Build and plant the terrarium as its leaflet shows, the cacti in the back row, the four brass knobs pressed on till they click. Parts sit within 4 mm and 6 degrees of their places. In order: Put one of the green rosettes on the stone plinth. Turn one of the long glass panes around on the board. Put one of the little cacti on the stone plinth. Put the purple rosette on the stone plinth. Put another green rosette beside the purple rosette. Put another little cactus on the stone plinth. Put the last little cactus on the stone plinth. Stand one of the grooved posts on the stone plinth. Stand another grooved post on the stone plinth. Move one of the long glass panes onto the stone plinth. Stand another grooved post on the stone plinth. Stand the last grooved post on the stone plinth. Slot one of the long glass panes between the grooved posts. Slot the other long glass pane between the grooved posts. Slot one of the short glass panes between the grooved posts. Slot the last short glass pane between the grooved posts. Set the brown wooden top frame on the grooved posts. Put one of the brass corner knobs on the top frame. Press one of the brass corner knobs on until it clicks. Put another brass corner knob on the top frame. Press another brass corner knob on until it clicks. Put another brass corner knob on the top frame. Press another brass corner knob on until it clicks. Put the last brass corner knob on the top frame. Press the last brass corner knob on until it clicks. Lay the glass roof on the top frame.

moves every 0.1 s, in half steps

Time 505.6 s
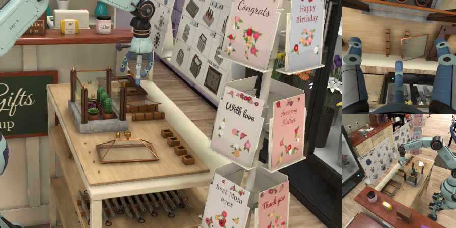C522 R480641699503600503507497600108t500409643i575544645m493504646e408554652

R485480511501538499500t500501500
R486482509500538497500t500501500
R486486509500538497500
R488488508500536494500
R491488508500536494500
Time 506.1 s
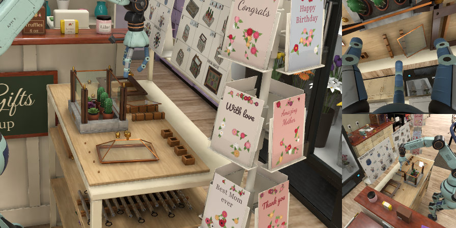C522 R476636702507600501542496591107t500411643i575544645m493504646e404551652

R492490506498536496500
R493492505498538496500t500499500
R495492506498538496500
R493494505498536496500
R493494505498536496500
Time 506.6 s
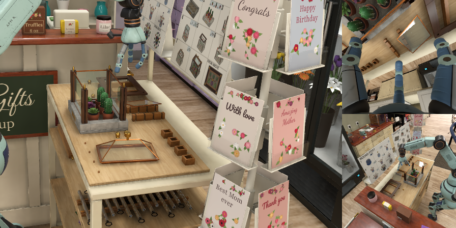C522 R475634703511599496570495571107t500410643i575544645m493504646e402550654

R493494505498536496500
R495494506498536496500
R495492506498538496500
R495492503498536496500
R495494503498536496500
